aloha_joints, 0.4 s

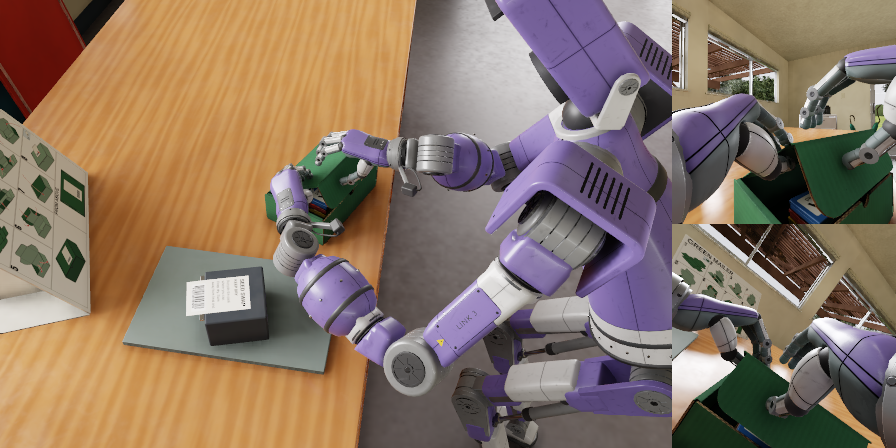R joints 57 11 -52 123 -26 -79 46, 531 36 900, 59 8 -80, 79 10 60, 50, tips 15 15 124, 21 79 126, 4 80 125, -13 80 122. L joints 52 29 -18 92 105 -41 -34, 576 68 875, 16 -83 -53, -71 27 -64, 2, tips 14 -36 124, 25 -51 124, 5 -55 124, -12 -56 120. Torso joints 350. Base. Camera 89 860 1737, 32 -61 -73, -88 -48 2
[0.915, 0.507, -0.321, 1.610, 1.837, -0.713, -0.598, 0.03, 0.014, -0.036, 0.124, 0.025, -0.051, 0.124, 0.005, -0.055, 0.124, -0.012, -0.056, 0.120, 1.003, 0.184, -0.899, 2.149, -0.452, -1.370, 0.798, 0.52, 0.015, 0.015, 0.124, 0.021, 0.079, 0.126, 0.004, 0.080, 0.125, -0.013, 0.080, 0.122, 0.350, 0.000, 0.000, 0.000]

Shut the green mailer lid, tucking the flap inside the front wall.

[0.911, 0.495, -0.311, 1.598, 1.856, -0.745, -0.662, 0.00, 0.018, -0.071, 0.106, 0.020, -0.037, 0.116, 0.004, -0.046, 0.120, -0.012, -0.053, 0.119, 0.994, 0.199, -0.897, 2.087, -0.460, -1.299, 0.834, 0.52, 0.015, 0.015, 0.124, 0.021, 0.079, 0.125, 0.004, 0.079, 0.125, -0.013, 0.080, 0.122, 0.350, 0.000, 0.000, 0.000]
